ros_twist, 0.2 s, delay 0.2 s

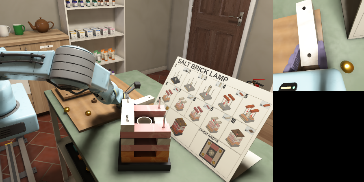R 597 -151 30, 78 3 -62, 4 -100 0, 40. Base. Camera 119 -842 544, 51 73 -46, 83 -56 2

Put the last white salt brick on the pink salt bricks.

twist: {linear: {x: -0.005, y: -0.001, z: 0.060}, angular: {x: -0.03, y: 0.02, z: 0.00}}
gripper: {position: 0.030}
cmd_vel: {linear: {x: 0.000, y: 0.000}, angular: {z: 0.00}}
